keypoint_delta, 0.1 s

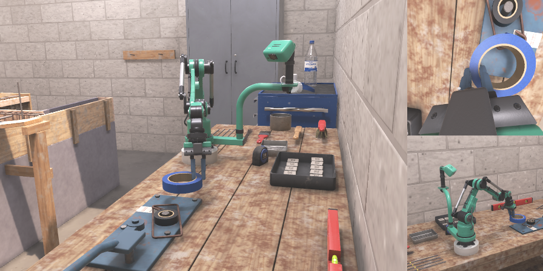R -23 357 1018, 1 94 -34, -100 0 -3, 16. Camera 446, -1 23 97, 100 2 0

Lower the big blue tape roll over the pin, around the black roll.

R476501454497500504529500499
